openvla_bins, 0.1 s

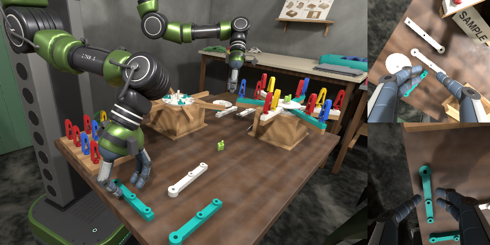R -121 135 489, -1 89 46, 71 -32 63, 28, tips 0 -23 145, 12 22 147, -12 22 147. L 201 -141 942, -5 91 42, -18 40 -90, 27, tips 0 23 146, 12 -22 147, -12 -22 147. Base. Camera 354, 5 -91 -42

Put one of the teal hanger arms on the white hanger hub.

128 131 129 128 128 128 57 128 128 128 128 128 128 128 128 128 128 128 128 128 128 128 56 128 128 128 128 128 128 128 128 128 128 128 128
